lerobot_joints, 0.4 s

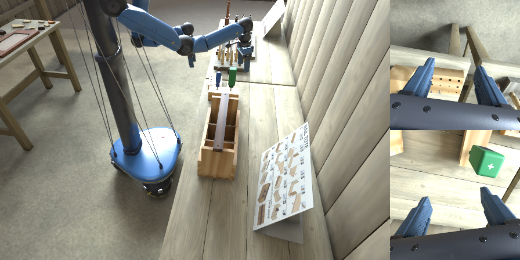R joints -25 47 61 -1 -103 2, 646 39 277, 8 2 -100, -38 93 -1, 80. L joints 5 -21 131 0 -103 -5, 324 238 159, 12 2 -99, 0 100 2, 65. Torso joints 756. Base. Camera 591 -1240 993, -12 71 -69, 99 16 -1
{"right_j1.pos": -24.6, "right_j2.pos": 46.6, "right_j3.pos": 61.3, "right_j4.pos": -1.0, "right_j5.pos": -103.2, "right_j6.pos": 2.1, "right_grip.pos": 86, "left_j1.pos": 5.0, "left_j2.pos": -20.7, "left_j3.pos": 130.6, "left_j4.pos": -0.4, "left_j5.pos": -103.0, "left_j6.pos": -4.9, "left_grip.pos": 69, "t1.pos": 755.8, "forward.pos": 0.0, "left.pos": 0.0, "turn_left.pos": 0.0}

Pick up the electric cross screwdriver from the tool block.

{"right_j1.pos": -30.5, "right_j2.pos": 44.3, "right_j3.pos": 61.8, "right_j4.pos": 0.0, "right_j5.pos": -105.8, "right_j6.pos": 29.0, "right_grip.pos": 86, "left_j1.pos": 4.8, "left_j2.pos": -20.6, "left_j3.pos": 130.6, "left_j4.pos": -0.4, "left_j5.pos": -103.0, "left_j6.pos": -4.8, "left_grip.pos": 69, "t1.pos": 755.9, "forward.pos": -0.1, "left.pos": -0.1, "turn_left.pos": 0.0}
